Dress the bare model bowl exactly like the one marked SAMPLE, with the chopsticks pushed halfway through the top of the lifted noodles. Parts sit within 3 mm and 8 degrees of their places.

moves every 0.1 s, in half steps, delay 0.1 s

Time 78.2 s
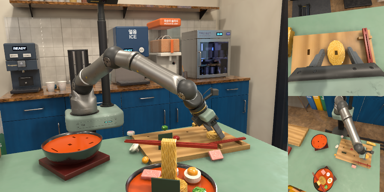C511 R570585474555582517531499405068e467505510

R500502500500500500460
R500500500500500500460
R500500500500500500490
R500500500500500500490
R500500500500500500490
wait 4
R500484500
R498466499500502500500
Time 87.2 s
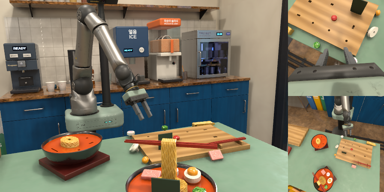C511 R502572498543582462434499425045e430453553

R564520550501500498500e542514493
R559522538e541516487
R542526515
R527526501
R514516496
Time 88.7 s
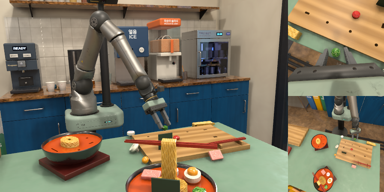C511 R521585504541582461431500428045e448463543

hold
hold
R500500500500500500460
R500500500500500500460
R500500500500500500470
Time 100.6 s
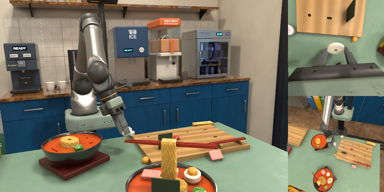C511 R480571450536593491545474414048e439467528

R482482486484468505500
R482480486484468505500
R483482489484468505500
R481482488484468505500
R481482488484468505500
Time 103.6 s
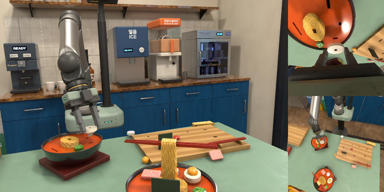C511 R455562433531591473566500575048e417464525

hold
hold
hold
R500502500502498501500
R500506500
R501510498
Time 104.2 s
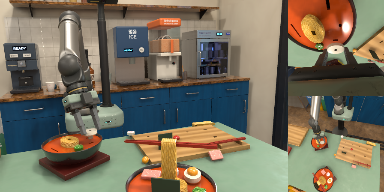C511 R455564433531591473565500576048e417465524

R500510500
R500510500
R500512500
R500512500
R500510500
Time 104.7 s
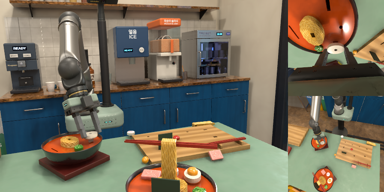C511 R455567432531591474565500576048e417466522

R500510500
R500510500
R502510501
R502510501
R500508500
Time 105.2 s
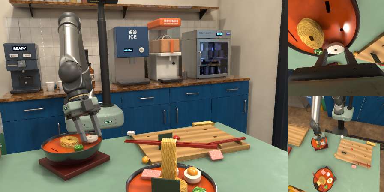C511 R455570433531591474565500576048e417467521

R500504500
hold
hold
R500500500502500501510
R500498500502500501507
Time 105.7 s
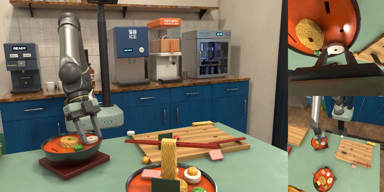C511 R455571433531591474565500576049e417467521

hold
hold
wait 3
R493480505
R490462515497502501500
R497462537496508500500
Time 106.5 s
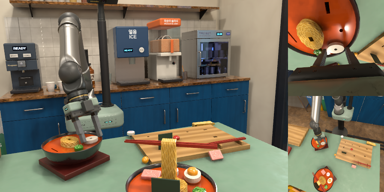C511 R455569433531592474565499576055e417466522

R510474559496514498500
R523488577495518497500
R532502589495518497500
R537512594495518497500
R538516592495516497495
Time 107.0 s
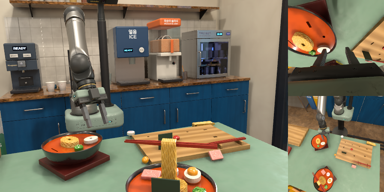C511 R459563450528590466575502567055e419457539

R540518591495514497500
R538518588497514496500
R531514570497512496500
R523512551496508498500
R522510541498506499500
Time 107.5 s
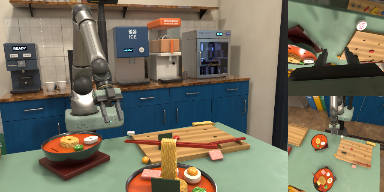C511 R468567472526587459583502556050e424452554

R520510540498506499500
R517512541498508499500
R518512539496508498500
R519512537497506496500
R520512535497506496500
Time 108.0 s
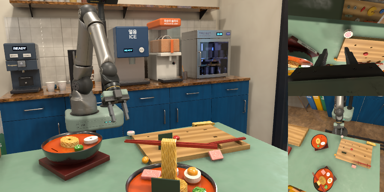C511 R474571485524585454587502549050e430452563

R522518536496510498500
R529526540495512497500
R525530525496510495500
R515532501497506496500
R507524490
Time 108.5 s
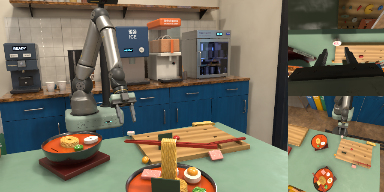C511 R480576494523583449591501541050e444455572

R505510496
R502502501500500500500
R500500500
hold
R502506496
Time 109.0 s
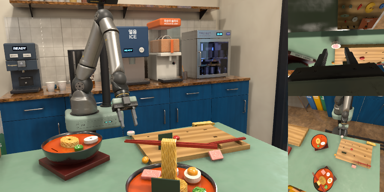C511 R481580493523582448592500540050e448456570

R506516489
R507520486
R507520486
R506516489
R504512493
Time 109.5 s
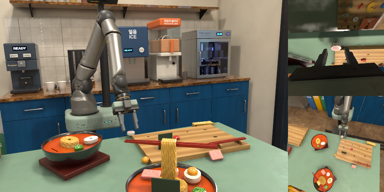C511 R483584490523582448592500540050e451459565

R502508496
R501504498
hold
R500500500500502500460
R500500500500502500460
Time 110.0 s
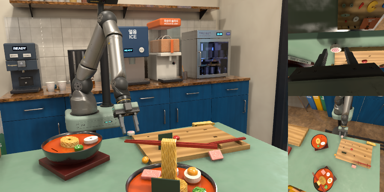C511 R483586489523582448592500540050e453460563

R500500500500500500470
hold
hold
hold
R499484497
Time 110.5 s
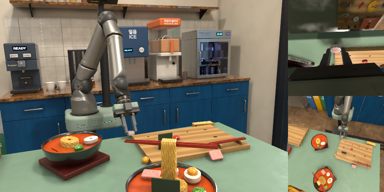C511 R483586489522582448592500540030e453460563

R497466494500502500500
R482456479500508500500
R469452461500512500500
R455452440500514500500
R443454427500514500500
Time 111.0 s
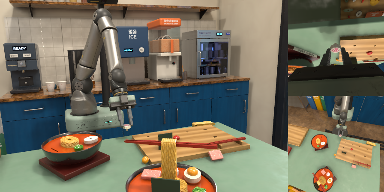C511 R478575483519582447594500534030e447456566

R440458421500514500500
R438460420499514502500
R436462419499514502500
R436466419500516500500
R441472424498516499500
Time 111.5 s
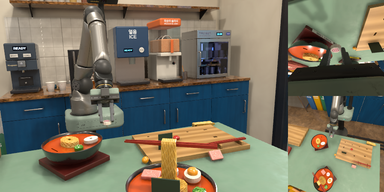C511 R461564461511583445598501520030e436454558

R447478429498514499500
R453490439498512499500
R462502453497512501500
R478516473497510501500
R492524489
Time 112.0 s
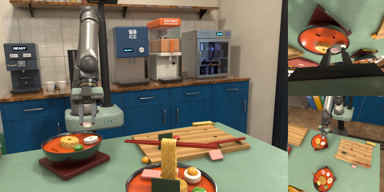C511 R448561444504582443600500508030e434456548

R496518498
R500506500
hold
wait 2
R500504500504500497500
R500510500505500496500
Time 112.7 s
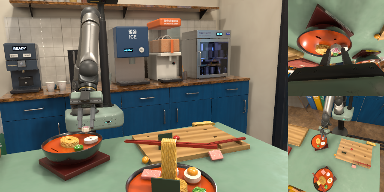C511 R447564444504582442600500507030e436457546

R500510500
R501510503
R499510502
R500510500
R501510498
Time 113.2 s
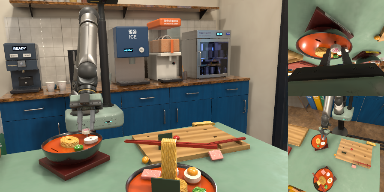C511 R447567444505583444600498507030e434458543

R500510500
R500510500
R500510500
R500510500
R500508500
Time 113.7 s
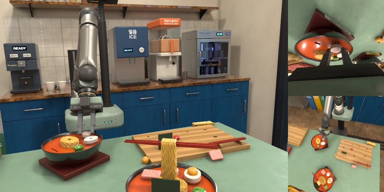C511 R447569444505583444600498507030e435459542

R500508500
R500510500
hold
hold
R500502500502500501510
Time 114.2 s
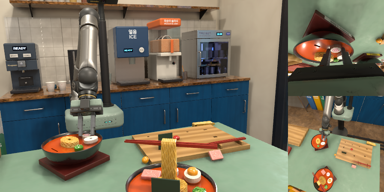C511 R447571444505582444600498507030e435459540

R500498500502500501507
R500498500500500500500
hold
hold
hold
hold
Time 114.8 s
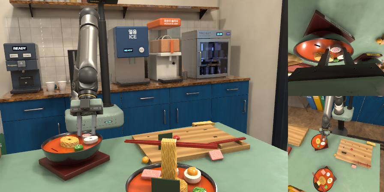C511 R447571444505583444600499507037e435459541

R498482512
R499464524501502498500
R505460525506508492500
R511466517513514489500
R520474506517520484500
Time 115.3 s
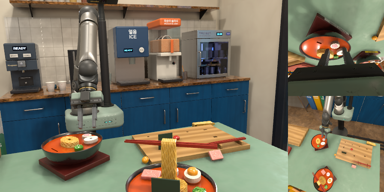C511 R448564448506584447600494502037e433456547

R530482500519524481500
R535492489521524482500
R540496485520524483504
R542502479520526483500
R546506477522526484500
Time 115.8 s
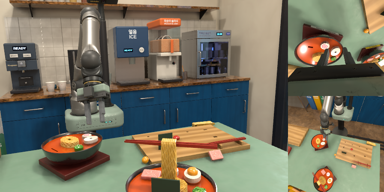C511 R457561446510592461595480477041e435458545

R547508475521526486500
R550510474521526486500
R551512472521526486500e538538457
R549514471522526489500
R551514472522526489500
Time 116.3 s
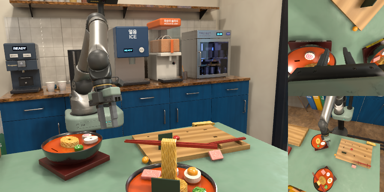C511 R470563439515596478583476449041e445466533

R549516471522526489500
R546520472523526491500
R547522475523526491500
R545522479523528491500
R541524478523528494500
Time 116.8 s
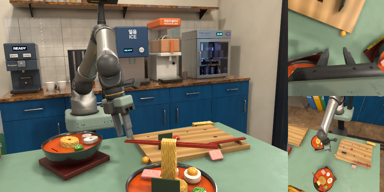C511 R484569431520598495564483425041e453481520

R538528484522526496500
R532530487521524495500
R524530492518520496500
R520532497514516498500
R516534499508510497500
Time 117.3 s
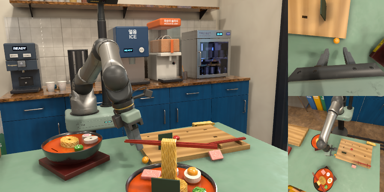C511 R492576428523597510545498411041e456497508

R511534501
R505520503500500500500
hold
R500500500
hold
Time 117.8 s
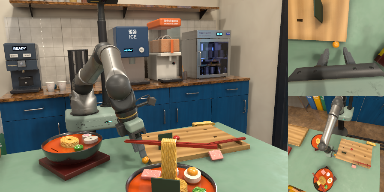C511 R495582428524596511543500410041e457501506

R500502500
R504512502499500502500
R508524502
R508526502501502503500
R505522503501502503500
R504516502
